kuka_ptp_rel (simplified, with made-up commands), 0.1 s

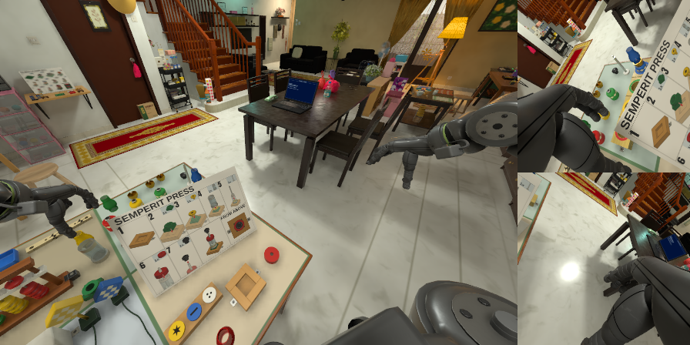R joints 71 121 -55 126 103 -63 11, 331 -453 405, 0 0 -100, 100 0 0, 81, tips 13 -10 103, 18 89 104, 3 90 105, -11 90 102, -24 88 86. L joints 133 70 -124 123 80 -61 46, 481 258 363, -1 0 -100, -98 18 1, 63, tips 13 -1 104, 20 -76 106, 5 -77 105, -8 -34 55, -18 -33 50. Torso joints 806. Base. Camera 131 -31 686, 72 -27 -65, -35 -94 0

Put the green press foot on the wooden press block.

L: PTP_REL {A1 -3.25, A2 1.74, A3 0.31, A4 -3.14, A5 3.28, A6 3.12, A7 -10.10}
L: GRIP(39.4)
L: SET_thumb({thumb_x 1.0, thumb_y -16.4, thumb_z -2.1})
L: SET_index({index_x 0.0, index_y 8.7, index_z -0.1})
L: SET_middle({middle_x 0.0, middle_y 7.5, middle_z -1.0})
L: SET_ring({ring_x 0.0, ring_y 0.2, ring_z -2.0})
L: SET_little({little_x -0.3, little_y 0.0, little_z -1.5})
